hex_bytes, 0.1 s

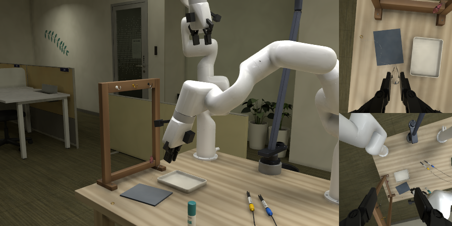R 137 -42 1374, 14 99 8, 51 0 -86, 75. L 7 370 1099, -28 94 20, 61 1 79, 18. Camera 540, 0 19 98, 100 0 0

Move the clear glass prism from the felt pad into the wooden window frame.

7BC8608227D885C8813377948596FD7ED84081CD8A
